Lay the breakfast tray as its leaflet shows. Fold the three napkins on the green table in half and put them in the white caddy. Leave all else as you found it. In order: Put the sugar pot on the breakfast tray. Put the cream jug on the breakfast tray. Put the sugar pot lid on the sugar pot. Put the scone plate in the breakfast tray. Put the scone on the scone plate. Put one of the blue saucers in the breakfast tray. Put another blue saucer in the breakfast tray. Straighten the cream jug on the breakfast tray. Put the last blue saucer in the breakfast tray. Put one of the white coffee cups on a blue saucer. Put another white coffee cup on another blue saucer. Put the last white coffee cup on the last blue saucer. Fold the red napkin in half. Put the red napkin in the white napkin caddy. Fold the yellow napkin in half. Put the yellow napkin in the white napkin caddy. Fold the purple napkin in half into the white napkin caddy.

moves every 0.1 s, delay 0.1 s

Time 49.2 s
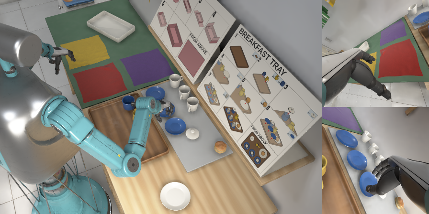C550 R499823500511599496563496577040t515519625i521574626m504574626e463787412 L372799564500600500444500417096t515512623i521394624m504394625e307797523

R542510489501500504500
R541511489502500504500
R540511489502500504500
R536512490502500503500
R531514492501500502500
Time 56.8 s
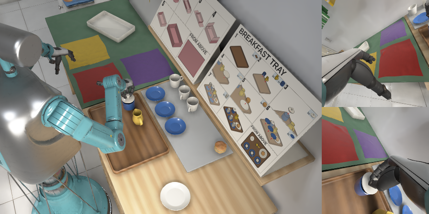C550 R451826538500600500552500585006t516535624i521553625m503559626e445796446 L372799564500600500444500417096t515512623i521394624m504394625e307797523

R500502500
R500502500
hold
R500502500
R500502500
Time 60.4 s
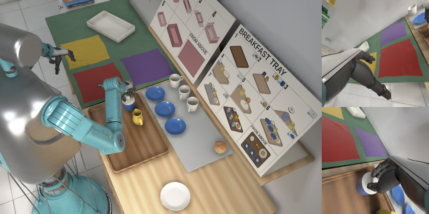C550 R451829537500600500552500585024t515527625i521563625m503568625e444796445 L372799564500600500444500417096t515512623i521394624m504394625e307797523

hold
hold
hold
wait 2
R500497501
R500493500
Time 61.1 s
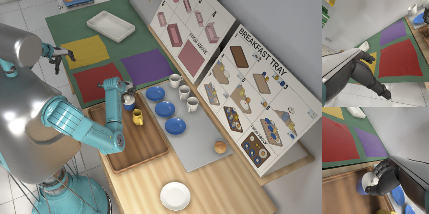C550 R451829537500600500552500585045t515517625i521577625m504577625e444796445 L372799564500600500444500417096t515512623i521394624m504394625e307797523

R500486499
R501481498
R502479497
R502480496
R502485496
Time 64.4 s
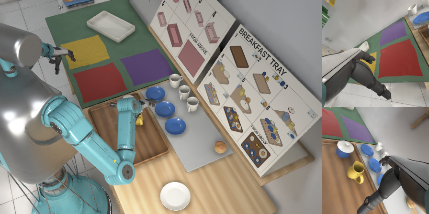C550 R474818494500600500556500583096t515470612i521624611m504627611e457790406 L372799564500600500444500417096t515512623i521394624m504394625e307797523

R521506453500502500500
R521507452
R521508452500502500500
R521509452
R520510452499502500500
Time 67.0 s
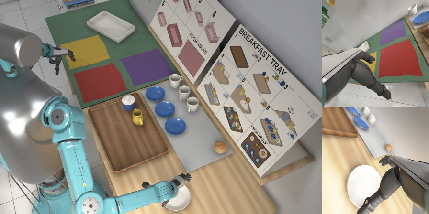C550 R511838409500600500563500577096t515468610i521626611m504627611e437765362 L372799564500600500444500417096t515512623i521394624m504394625e307798524

R499508499
R500511499
R499513500
R499514500
R499512499
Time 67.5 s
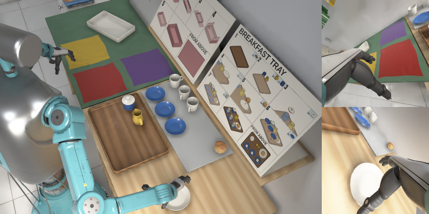C550 R511843409500600500563500577096t515468610i521626611m504627611e437768363 L372799564500600500444500417096t515512623i521394624m504394625e307798524

R500509500
R500506500
hold
R500502500
hold
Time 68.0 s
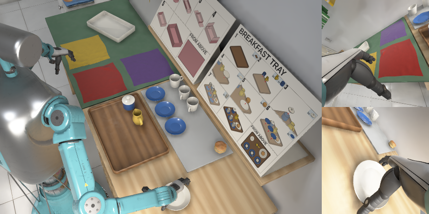C550 R511847409500600500563500578096t515468610i521626611m504627611e437770365 L372799564500600500444500417096t515512623i521394624m504394625e307798524

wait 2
Rt500506504i500494505m500494505
Rt500510507i500488509m500489509
Rt500511507i500487509m500488509
Rt500502503i500486508m500487508
Rt500495496i500500499m500487506
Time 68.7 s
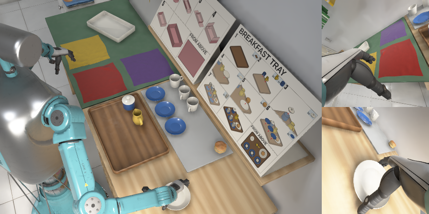C550 R511847409500600500563500577096t515473614i521619616m504620618e437770365 L372799564500600500444500417096t515512623i521394624m504394625e307798524

Rt500500499i499494502m500500499
Rt500510504i499493502m500502497
Rt500514507i499488505m500497499
Rt500511505m500496500
Rt499512505i499482507m500492503
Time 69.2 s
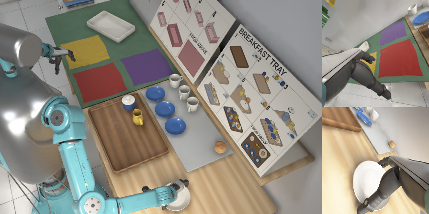C550 R511847409500600500563500577096t516475616i521616618m504613620e437770365 L372799564500600500444500417096t515512623i521394624m504394625e307798524

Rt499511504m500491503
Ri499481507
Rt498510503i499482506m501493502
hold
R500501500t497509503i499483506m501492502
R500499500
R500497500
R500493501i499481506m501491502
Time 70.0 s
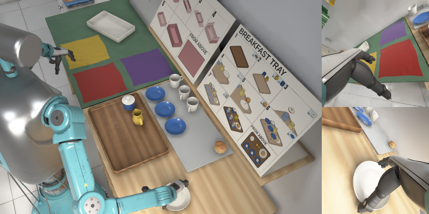C550 R511846409500600500563500578096t516477617i522616619m504613622e437770365 L372799564500600500444500417096t515512623i521394624m504394625e307798524

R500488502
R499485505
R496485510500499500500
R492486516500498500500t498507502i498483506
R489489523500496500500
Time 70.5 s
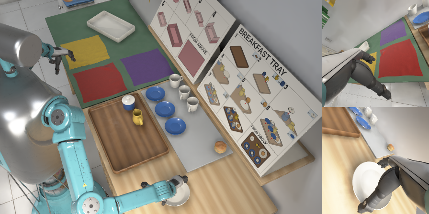C550 R509840412500600500563500578096t515477617i523615619m504613622e436767363 L372799564500600500444500417096t515512623i521394624m504394625e307798524

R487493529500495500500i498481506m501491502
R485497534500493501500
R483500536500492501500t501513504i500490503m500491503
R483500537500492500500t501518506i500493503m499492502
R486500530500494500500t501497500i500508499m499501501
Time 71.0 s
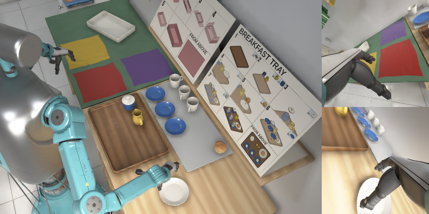C550 R502838428500600500554500584095t514488621i521595626m505601625e438767363 L372799564500600500444500417096t515512623i521394624m504394625e307798524

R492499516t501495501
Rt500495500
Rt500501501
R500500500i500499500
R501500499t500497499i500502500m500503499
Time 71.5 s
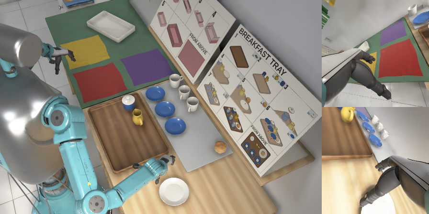C550 R499838434500600500550501586096t515488623i521604625m504604625e439769365 L372799564500600500444500417096t515512623i521394624m504394625e307798524

R501500498t498488495i500513494m500513494
R503500494t502481489i500517490m500520488
R504500491t501483489i500518488m500515490
R506500488i500512491m500511492
R508501485t499496496
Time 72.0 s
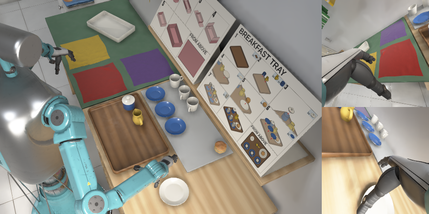C550 R500838431500600500550500586096t516469613i521621614m504622615e439768364 L372799564500600500444500417096t515512623i521394624m504394625e307798524

R510502482501500499500
R510502481t500500499
R511503481502500499500
R511504481502500499500
R511504481
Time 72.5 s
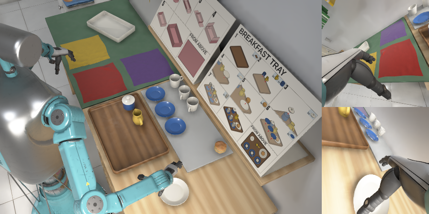C550 R505838423501600502550498586096t515467610i521626611m504626612e439766363 L372799564500600500444500417096t515512623i521394624m504394625e307798524

R510504482501500499500
R508506486
R505508490501500499500
R503509494
R502510497
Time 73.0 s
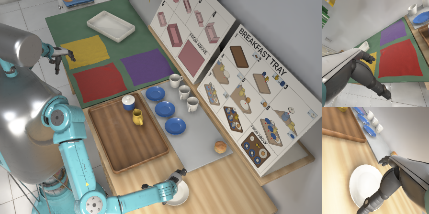C550 R510842415502600504550495586096t516468610i521626611m504626612e438768364 L372799564500600500444500417096t515512623i521394624m504394625e307798524

R501510499
R500509500
R499507500
R500505500
hold
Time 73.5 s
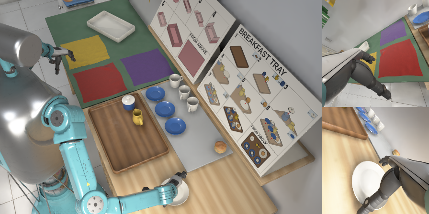C550 R510846414502600504550495586096t516468610i521626611m504626612e438771366 L372799564500600500444500417096t515512623i521394624m504394625e307798524

hold
hold
Rt500504503i500495504m500496503
Rt500509507i500489508m500490508
Rt500512508i500487509m500488509
Rt500504503i500499500m500501499
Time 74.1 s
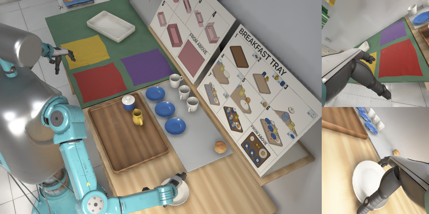C550 R510846414503600504550495586096t515472614i521619616m504620617e439771366 L372799564500600500444500417096t515512623i521394624m504394625e307798524

Rt500500499i500500498m500504496
Rt500500499
Rt500503501i500495503m500498501
Rt499505502
Rt499505503i500495503m500497502
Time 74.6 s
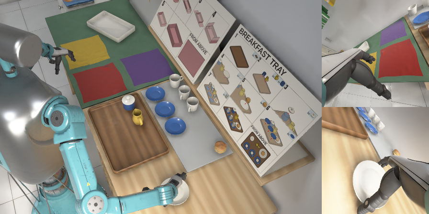C550 R510847414503600504550495586096t516473614i521618616m504621616e439771366 L372799564500600500444500417096t515512623i521394624m504394625e307798524

Rt499507504i500494503m500497502
Rt500508503i499493503m500497501
Rt500509504i499492503m500497501
Rt500509504i499491504m500497501
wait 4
R500500500
R500499500
R500498500
R500496500
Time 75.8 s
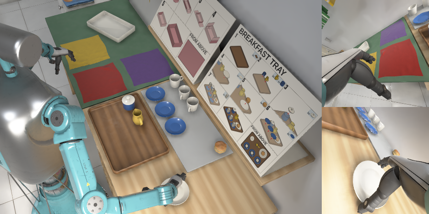C550 R510846414503600504550495586096t515476616i521617618m504617618e438771366 L372799564500600500444500417096t515512623i521394624m504394625e307798524

R500496500t500506502m501496501
R500497500t500508503i499490504m501495502
hold
hold
Rt500509503i500495502
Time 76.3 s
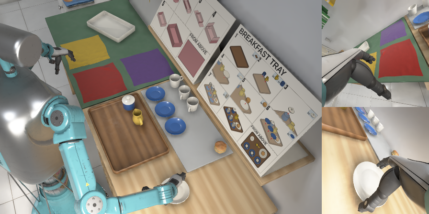C550 R510844414503600504550495586096t515479617i520610621m505614620e438770365 L372799564500600500444500417096t515512623i521394624m504394625e307798524

R500502500t500508503i500496501
Ri500495502m500497501
R500501500500500500500t500506502
Rt500505502m500495502
Ri500498501m500493502
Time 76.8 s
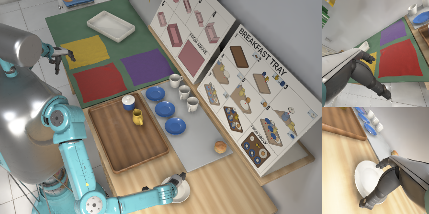C550 R510844414503600505550494586096t516486620i520605623m504616619e438770365 L372799564500600500444500417096t515512623i521394624m504394625e307798524

Rt499503501m500492503
R500500500500500500500t499505502i500497502m500489505
Rt499508503i500494503m500487505
hold
Rt499510503
hold
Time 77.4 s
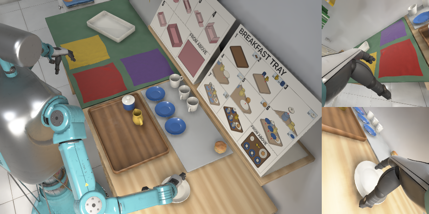C550 R510844414504600505550493586096t515485621i520599626m504615622e437770365 L372799564500600500444500417096t515512623i521394624m504394625e307798524

Rt500505501m500494502
R500503500499500501500t500499500i500501500m500499500
R500504500499500502500t500498499i500502500m500500499
Rt500497498i500503499m500501498
R500503500t500497498i500503499m500502499
Rt500496498i500504499m500502499
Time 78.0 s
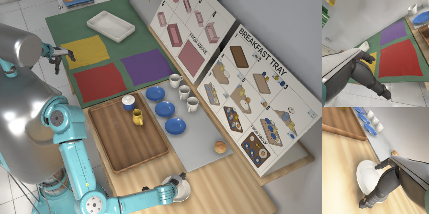C550 R510844414503600505550494586096t516483620i520599626m504617620e438770366 L372799564500600500444500417096t515512623i521394624m504394625e307798524

Rt500493496i500515493m500507494
Rt500488493i501523487m501509491
R500501500499500500500t500487491i501521486m501514485
Rt499493495i501515489m500508492
Rt500497497i500508494m500501500
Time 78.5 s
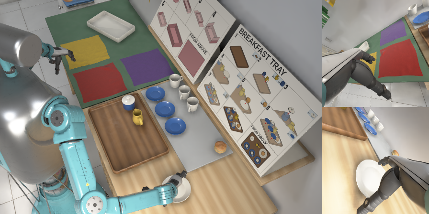C550 R510845414502600505550495586096t516471613i521620615m504627611e438770366 L372799564500600500444500417096t515512623i521394624m504394625e307798524

Ri500502498m500496505
Rm500496504
Ri500499501
R501501500
hold
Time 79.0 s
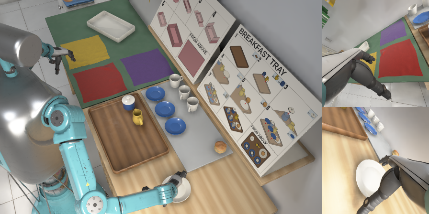C550 R510845414502600504550495586096t516468610i521626610m504627611e438770365 L372799564500600500444500417096t515512623i521394624m504394625e307798524

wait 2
R501500502
R502500503
R503499506
R504499507500501501500
R504500507
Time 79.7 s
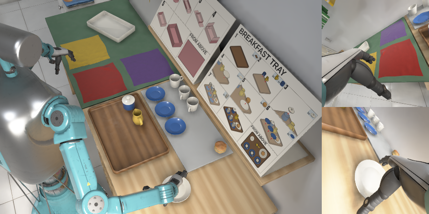C550 R511845415502600504550495586096t516468610i521626611m504627611e439770366 L372799564500600500444500417096t515512623i521394624m504394625e307798524

R503502505
R502504503
R501505501
R500505500
R500504500
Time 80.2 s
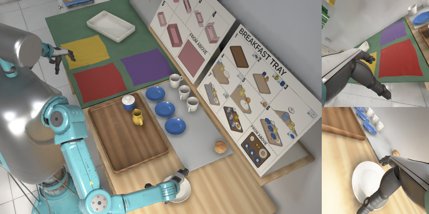C550 R512846418502600504551496586096t516468610i521626611m504627611e441771368 L372799564500600500444500417096t515512623i521394624m504394625e307798524

R500502500
hold
hold
Rt500500499i500494505m500494505
Ri500488509m500489509
Ri500487509m500488509
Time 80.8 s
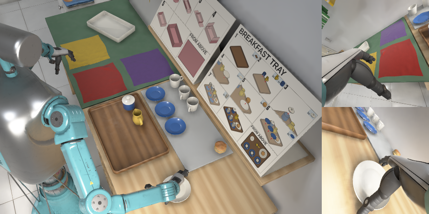C550 R512847418502600504551496586096t516467610i521625612m504626612e441772368 L372799564500600500444500417096t515512623i521394624m504394625e307798524

Rt500502501i500500499m500501498
Rt500505504i500502498m500504496
hold
Rt499505504i500498500m500500499
Ri500498501m500499500
hold
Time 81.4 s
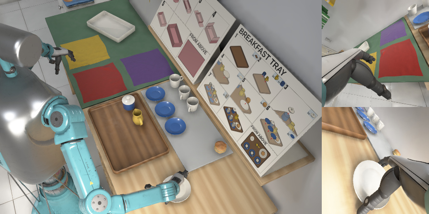C550 R512847417501600504551496586096t516470612i521619616m504621615e441772368 L372799564500600500444500417096t515512623i521394624m504394625e307798524

hold
Rt500502501i500497501m500499501
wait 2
R500501500
Rt501502501i499498501
Rt501503502i499496502m500498501
Rt502504502i499494503
Rt501505503i499493504m500497502
R500500500499500500500t500506503i499492504
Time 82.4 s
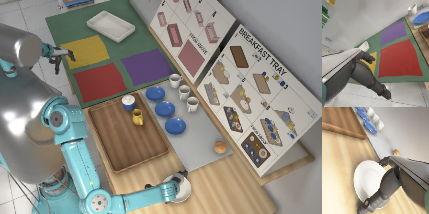C550 R512847418502600504551496586096t516474615i521617616m504618617e441772368 L372799564500600500444500417096t515512623i521394624m504394625e307798524

Rt500507503i499491504m500497501
Ri500490504m500497501
Rm500497502
Rt499506503i500489505m500497502
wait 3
Rt499504502
hold
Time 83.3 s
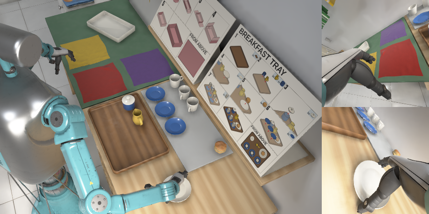C550 R512847418502600504551496586096t516476617i522617618m504616619e441772368 L372799564500600500444500417096t515512623i521394624m504394625e307798524

hold
R500500500
R500499500
R500497500
R500496500
R501496500
R501497500
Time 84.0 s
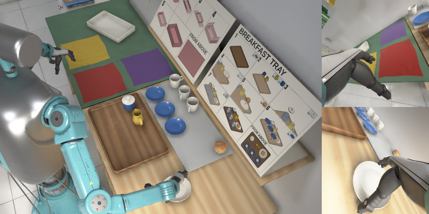C550 R512846417502600503551496586096t516476617i522617618m504616619e441771367 L372799564500600500444500417096t515512623i521394624m504394625e307798524

Rt499504501i499489504m501496501
hold
hold
hold
hold
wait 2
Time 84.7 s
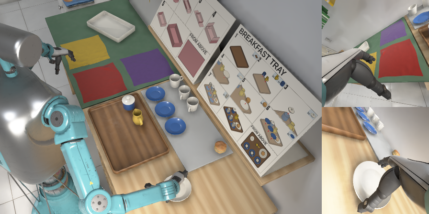C550 R512845417502600503551496586096t516477617i521617618m504616619e441771367 L372799564500600500444500417096t515512623i521394624m504394625e307798524

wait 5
Ri498489504m500495501
hold
R500499500
R500498500
R500498501
R499497501
R499496501i499488505m501495502
R499496502
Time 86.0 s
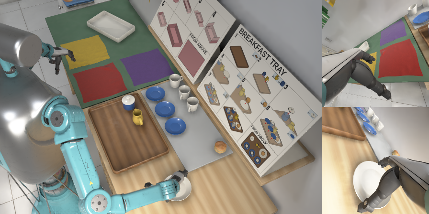C550 R512845418502600503551496586096t516477617i521617618m504616619e441770367 L372799564500600500444500417096t515512623i521394624m504394625e307798524

R498496503500499500500
R497496504
R497496506
R496496507500499500500
R495496509
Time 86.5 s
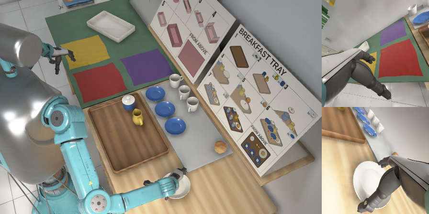C550 R511843420502600503550496587096t516477617i521617618m504616620e441769366 L372799564500600500444500417096t515512623i521394624m504394625e307798524

R494496510500498500500
R494497511500498500500
R493497511501498500500
R493496512501498500500
R492496513500497500500
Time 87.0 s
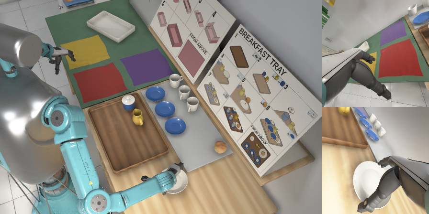C550 R508841425502600504547496588096t516477617i521617618m504616620e441769366 L372799564500600500444500417096t515512623i521394624m504394625e307798524

R492496515500497500500
R492497515500497500500
R492496515
R492496515500498500500
R492496514500497500500
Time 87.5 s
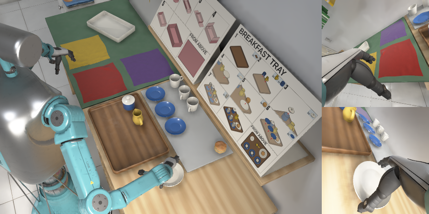C550 R503839433502600504543496590096t516477617i521617618m504616620e442769366 L372799564500600500444500417096t515512623i521394624m504394625e307798524

R494497511
R495498509
R496498507500499500500
R497498505
R499499503
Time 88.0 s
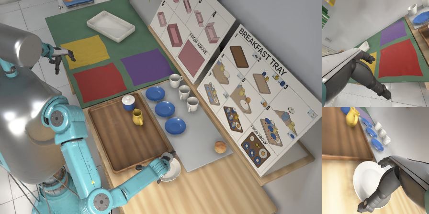C550 R500838438502600503540496591096t516477617i521617618m504616620e443769367 L372799564500600500444500417096t515512623i521394624m504394625e307798524

hold
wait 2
R499499501500499500500
R498499502
R497499505501499501500
R496499508501499501500
